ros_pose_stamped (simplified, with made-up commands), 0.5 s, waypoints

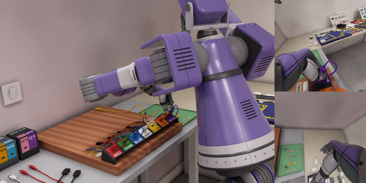R 562 -368 437, -44 18 -88, 83 -29 -47, 96, tips 15 -12 123, 21 106 124, 4 106 125, -13 107 122. L 364 -78 105, -32 -13 -94, -32 95 -3, 7, tips 16 -31 124, 16 -62 126, 7 -45 62, -10 -43 56. Base. Camera -771 824 645, 80 -52 -29, -55 -83 -5
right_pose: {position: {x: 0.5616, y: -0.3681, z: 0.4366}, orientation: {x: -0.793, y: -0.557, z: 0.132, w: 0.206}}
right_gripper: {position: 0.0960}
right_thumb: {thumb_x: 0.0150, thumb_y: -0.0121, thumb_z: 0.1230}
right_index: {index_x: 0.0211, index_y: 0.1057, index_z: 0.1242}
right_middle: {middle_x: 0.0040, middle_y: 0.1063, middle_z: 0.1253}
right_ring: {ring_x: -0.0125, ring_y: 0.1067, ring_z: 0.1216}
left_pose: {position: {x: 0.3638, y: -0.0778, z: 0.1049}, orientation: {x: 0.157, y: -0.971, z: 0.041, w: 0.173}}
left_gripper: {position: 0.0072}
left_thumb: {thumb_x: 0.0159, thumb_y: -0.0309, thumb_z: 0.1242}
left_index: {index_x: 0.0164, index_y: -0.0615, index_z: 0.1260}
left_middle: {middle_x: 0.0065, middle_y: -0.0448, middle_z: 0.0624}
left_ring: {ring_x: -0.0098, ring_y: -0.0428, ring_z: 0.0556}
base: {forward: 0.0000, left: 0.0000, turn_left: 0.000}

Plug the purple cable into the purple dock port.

right_pose: {position: {x: 0.5616, y: -0.3684, z: 0.4373}, orientation: {x: -0.793, y: -0.557, z: 0.135, w: 0.208}}
right_thumb: {thumb_x: 0.0149, thumb_y: -0.0120, thumb_z: 0.1231}
left_pose: {position: {x: 0.3625, y: -0.0749, z: 0.1050}, orientation: {x: 0.143, y: -0.972, z: 0.072, w: 0.171}}
left_gripper: {position: 0.0000}
left_thumb: {thumb_x: 0.0168, thumb_y: -0.0452, thumb_z: 0.1201}
left_index: {index_x: 0.0173, index_y: -0.0469, index_z: 0.1210}
left_middle: {middle_x: 0.0065, middle_y: -0.0446, middle_z: 0.0627}
left_ring: {ring_x: -0.0098, ring_y: -0.0420, ring_z: 0.0562}
base: {forward: 0.0000, left: 0.0001, turn_left: 0.000}
